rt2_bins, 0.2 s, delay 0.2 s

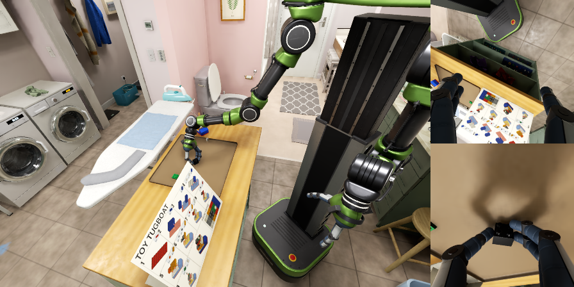R 482 -489 26, -1 26 -97, -95 -29 -6, 27, tips 0 -22 146, 12 21 147, -12 23 146. L 360 211 265, 4 -40 -92, 56 77 -31, 126, tips 0 75 145, 12 -74 147, -12 -74 147. Base. Camera 787 325 880, -37 -66 -65, -84 54 -6

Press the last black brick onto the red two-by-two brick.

0 128 128 128 128 128 128 236 128 135 126 128 127 127 128 123 127 128 128 128 128 128 128 0 128 128 128 128 128 128 128 128 128 128 128 128
